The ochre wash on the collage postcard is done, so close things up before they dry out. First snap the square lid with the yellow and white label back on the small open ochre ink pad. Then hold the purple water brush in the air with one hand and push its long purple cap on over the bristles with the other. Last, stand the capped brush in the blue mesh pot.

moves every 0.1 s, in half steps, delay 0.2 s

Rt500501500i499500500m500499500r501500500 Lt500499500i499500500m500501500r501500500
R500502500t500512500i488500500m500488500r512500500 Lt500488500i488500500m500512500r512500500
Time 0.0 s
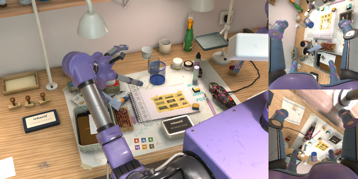C541 R626715539500600500401500487196t500390679i609500679m500609679r391500679 L478713528540565565585500447195t500610679i610500679m500390679r390500679

R497504503 Li488500500m500512500r512500500
R494506506t500510499i489500499m500489499r511500499 Lt500490500i489500500m500511500r511500500
R491508508501498499500t500506499i490500499m500490499r510500499 Lt500494500i489500500m500511500r511500500
R490512510t500505500i489500500m500489500r511500500 Lt500495500i489500500m500511500r511500500
R491512508503498497500t500506500i488500500m500488500r512500500 Lt500495500i489500500m500511500r511500500
R489514511504498499500t500507500i487500500m500487500r513500500 Lt500493500i489500500m500511500r511500500
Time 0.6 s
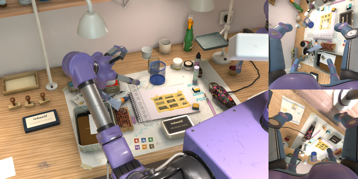C541 R625716540500600501401500487169t500405679i594500679m500594679r406500679 L479713528540565565585500447170t500596679i594500679m500406679r406500679

R486516514t500508500i488500500m500488500r512500500 Lt500492500i489500500m500511500r511500500
R483518514503496500500t500508500i488500500m500488500r512500500 Lt500492500i489500500m500511500r511500500
R480520517504496499500t500509500i488500500m500488500r512500500 Lt500491500i489500500m500511500r511500500
R481522518504496499500t500509500i488500500m500488500r512500500 Lt500491500i488500500m500512500r512500500
R478524521504496499500t500510500i488500500m500488500r512500500 Lt500491500i488500500m500512500r512500500
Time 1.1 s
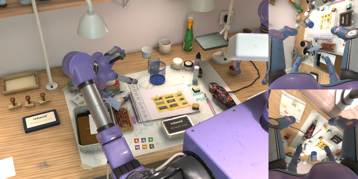C541 R622719543500600503401501485143t500415679i577500679m500577679r423500679 L478713528540565565585501447144t500586679i578500679m500422679r422500679

R478526521504496499500t500510500i488500500m500488500r512500500 Lt500491500i488500500m500512500r512500500
R476526521506496497500t500511500i488500500m500488500r512500500 Lt500491500i488500500m500512500r512500500
R476526521506496497500t500512500i488500500m500488500r512500500 Lt500489500i488500500m500512500r512500500
R476526521506496500500t500512500i488500500m500488500r512500500 Lt500488500i487500500m500513500r513500500
R477524522506496500500t500512500i488500500m500488500r512500500 Lt500488500i487500500m500513500r513500500
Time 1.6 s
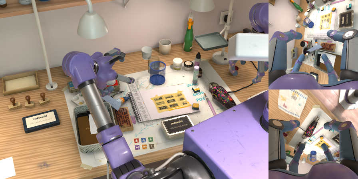C541 R615726549501600507402503481106t500432679i557500679m500557679r443500679 L478713528540565565585501447109t500570679i559500679m500441679r441500679

R477526522506496497500t500512500i488500500m500488500r512500500 Lt500487500i487500500m500513500r513500500
R474526522506496497500t500512500i495500500m500495500r505500500 Lt500487500i494500500m500506500r506500500
R476524521507496499500t500512500i495500500m500495500r505500500 Lt500487500i494500500m500506500r506500500
R477524522506496500500t500511500 Lt500487500
R477524522506496500500t500504498i489500497m500489497r511500497 Lt500495498i489500497m500511497r511500497
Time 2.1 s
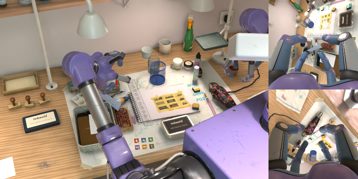C541 R609733555502599511403504477069t500451679i540500679m500540679r460500679 L478713528540565565585501447071t500550679i541500679m500459679r459500679

R477526522506496500500t500504500i499500500m500499500r501500500 Lt500495500i498500500m500502500r502500500
R476526521507496499500t500506498i491500497m500491497r509500497 Lt500498500
R474526522507496499500t500513496i484500493m500484493r516500493 Li503500501m500497501r497500501
R474524522506496500500t500500501i504500501m500504501r496500501
R477524522504496499500
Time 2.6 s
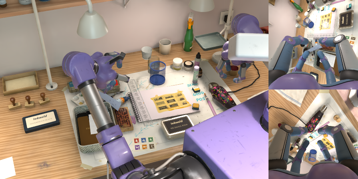C541 R603740561502599516404506473051t500463678i534500678m500534678r466500678 L479713528540565565585501447054t500538679i536500679m500464679r464500679

R478526521506496497500
R476526521507496499500
R476524521506496500500
R477524522506496500500
R477526522507496499500
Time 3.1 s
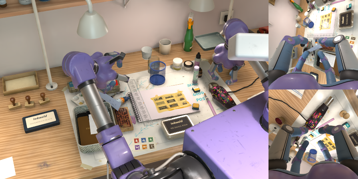C541 R597746566502598519405508470054t500463679i537500678m500537678r463500678 L478713528540565565585501447054t500537679i537500679m500463679r463500679

R477526522507496499500
R477524522506496500500
R476524521506496500500
R477526519507496499500
R476526521507496499500
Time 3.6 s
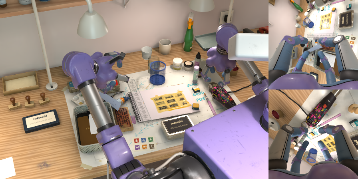C541 R590754573502597524406510467055t500463679i537500679m500537679r463500679 L478713528540565565585501447054t500537679i537500679m500463679r463500679

R477526522506496500500
R477526522506496500500
R477524522506496500500
R477524519506496500500
R479524518504496499500
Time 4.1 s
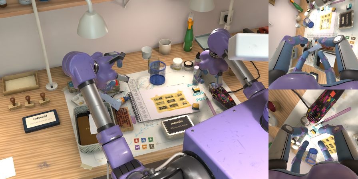C541 R583761579501596529408512464055t500463679i537500679m500537679r463500679 L478713528540565565585501447054t500537679i537500679m500463679r463500679

R480522520504496499500
R481520518506496500500
R484518515506498500500
R484516512504498499500
R486514511504498499500
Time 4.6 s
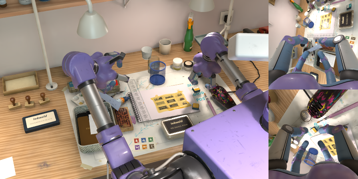C541 R577767584501595532409514461055t500463679i537500679m500537679r463500679 L478713528540565565585501447054t500537679i537500679m500463679r463500679

R490512510503498500500
R491510508503498500500
R493508507
R494506506
R496504504
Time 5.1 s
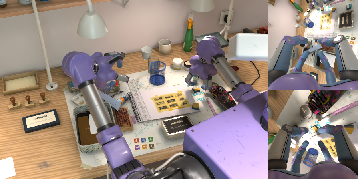C541 R574771588501594535410516459055t500463679i537500679m500537679r463500679 L478713528540565565585501447054t500537679i537500679m500463679r463500679

hold
hold
hold
R501502501500498500500t500501500i499500500m500499500r501500500
R500510506497498500500t500505500i496500500m500496500r504500500
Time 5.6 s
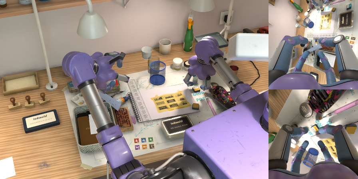C541 R573772588501594535410516459055t500463679i537500679m500537679r463500679 L478713528540565565585500447054t500537679i537500679m500463679r463500679

R500520508490498498500
R500532514483498497500t500505500i495500500m500495500r505500500
R501538518479498498500t500504500i495500500m500495500r505500500
R501540518477498500500i495500500m500495500r505500500
R501538516479496498500t500502499i497500499m500497499r503500499
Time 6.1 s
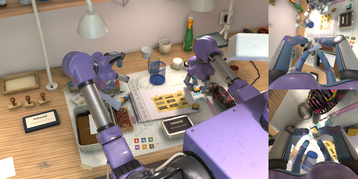C541 R573777591502596527411514456044t500469679i533500679m500533679r467500679 L478713528540565565585501447054t500537679i537500679m500463679r463500679

R500534511482498501500t500506498i492500497m500492497r508500497
R500530506484500504500t500500501i499500500m500499500r501500500
R503522503489500505500t500499501
R501516501493500504500
R501510501494500503500t500499500
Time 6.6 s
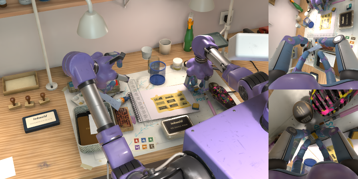C541 R573787593500600509412504453034t500473679i527500678m500527678r473500678 L478713528540565565585501447054t500537679i537500679m500463679r463500679

Ri501500501
R500506500
Rt500501500
Rt500505500i497500501m500496500r504500500
hold
Rt500505500i497500501m500496500r504500500
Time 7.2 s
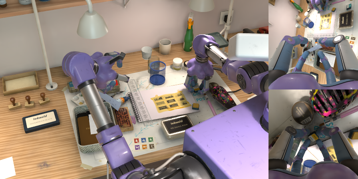C541 R573788593498600505412501453037t500471679i527500678m500528678r472500678 L478713528540565565585501447054t500537679i537500679m500463679r463500679

Ri496500500m500495500r505500500
Rt500500499i496500500m500501500r499500500
Rt500502499i499500500m500498499r501500499
Rt500506498i496500498m500494497r506500497
Rt500509497i492500496m500489495r511500495
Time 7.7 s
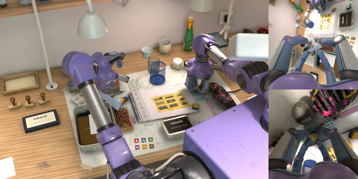C541 R573787593498600505412501453030t500476679i525500679m500525679r475500679 L478713528540565565585501447054t500537679i537500679m500463679r463500679

Rt500509496i489500495m500487494r513500494
Rm499487494
Rr511500495
hold
hold
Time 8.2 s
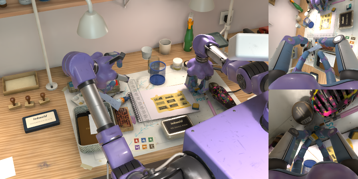C541 R573788593498600505412501453027t500478679i524500678m500524679r477500678 L478713528540565565585500447054t500537679i537500679m500463679r463500679

R499494499504500499500
R499480496507500496500
R497466483507506496500
R493460467506516497500
R491466448500524500500
R490470435496530501500
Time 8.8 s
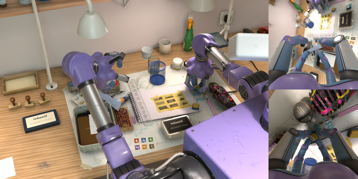C541 R573785593500600509412504453027t500478679i523500678m500524679r477500678 L478713528540565565585500447054t500537679i537500679m500463679r463500679

R490474429491532503500
R488474428491534503500
R488474428491534503500
R488476431489532503500
R492480440489528503500
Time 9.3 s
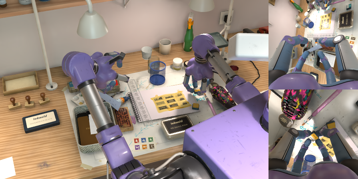C541 R571775575501600507402503480027t500478679i523500678m500524679r477500678 L478713528540565565585500447054t500537679i537500679m500463679r463500679

R492482452493522501500
R495488466496516501500
R498492477496510501500
R499496490
R499500496497502500500
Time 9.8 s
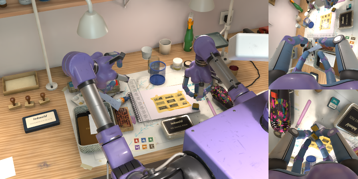C541 R568770561500600502400500502027t500478679i523500678m500524679r477500678 L478713528540565565585500447054t500537679i537500679m500463679r463500679

hold
hold
R500512500501502499500
R501528499504506499500
R501544496507508499500
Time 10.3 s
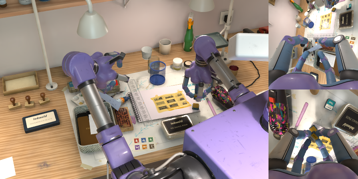C541 R568769559500600500400500505027t500478679i523500678m500524679r477500678 L478713528540565565585500447054t500537679i537500679m500463679r463500679

R500548497510510499500
R499540499509508497500
R501530499
R500520500503502500500
R500516500
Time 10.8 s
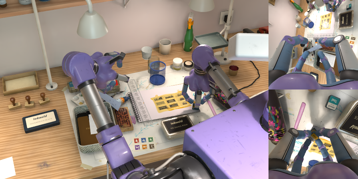C541 R568779559501600505401501512027t500478679i523500678m500524679r477500678 L478713528540565565585500447054t500537679i537500679m500463679r463500679

R499514499
R500518497
R500522497
R503526497
R503528497
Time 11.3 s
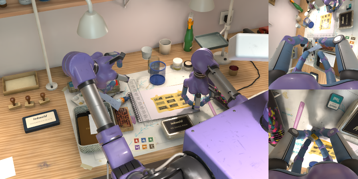C541 R568782559502600508401501513027t500477679i523500678m500524678r477500678 L478713528540565565585501447054t500537679i537500679m500463679r463500679

R504532496
R503536494
R504538493
hold
hold
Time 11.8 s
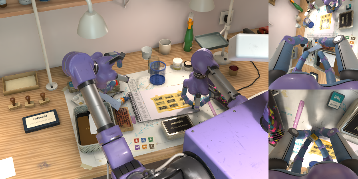C541 R568783560501600509401500513026t500477679i523499678m500523677r477499678 L478713528540565565585501447054t500537679i537500679m500463679r463500679

R503528494
R503520497
R501512499
R501502499
R500496500
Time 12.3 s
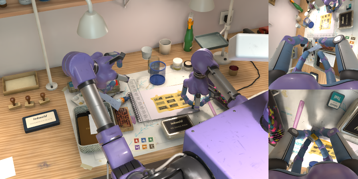C541 R568783560501600508401500513027t500477679i523499678m500523677r477499678 L478713528540565565585501447054t500537679i537500679m500463679r463500679

R499492501
R499492501
hold
hold
hold
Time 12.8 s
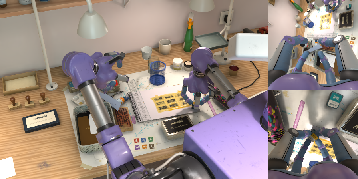C541 R568781560502600507401501513027t500477679i523500678m500524678r477500678 L478713528540565565585500447054t500537679i537500679m500463679r463500679

R500500503497498500500i489500495m500487494
R500500503493498498500
R500500503493500498500
R499500504493500498500
R500504503
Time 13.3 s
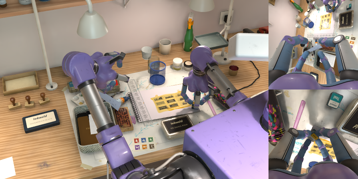C541 R568781560503600504401502512027t500477679i523500678m500524678r477500678 L478713528540565565585500447054t500537679i537500679m500463679r463500679

R499506501
R500510497
R500510500
R500512500
R500510500
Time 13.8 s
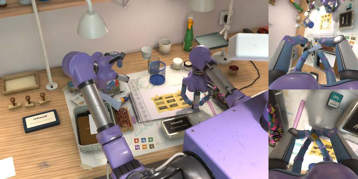C541 R568783561503600501401503512027t500477679i523500678m500524678r477500678 L478713528540565565585500447054t500537679i537500679m500463679r463500679

R501510499
R503512497
R503516497
R503518497
R501520496
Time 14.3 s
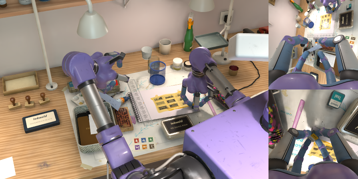C541 R568784561503600502401503512027t500477679i523500678m500524678r477500678 L478713528540565565585500447054t500537679i537500679m500463679r463500679

R503524494
Ri490500495m500489495
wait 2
R503514497t500504498i495500498m500494498r506500498
R501506499t500499500i500500501m500499500r500500501
R501502499t500498500i502500500m500502500r498500500
R500496500t500496500i504500500m500504500r496500500
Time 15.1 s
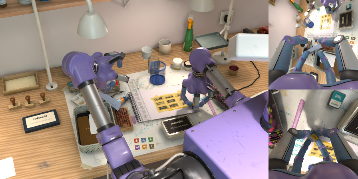C541 R568784561503600502401503512027t500477679i523500678m500524678r477500678 L478713528540565565585501447054t500537679i537500679m500463679r463500679

R500496500t500492500i507500500m500507500r493500500
R500494500i508500500m500507500r493500500
R500484500t500496500i504500501m500504501r496500500
R501470499500502500500
R513462490501508499500
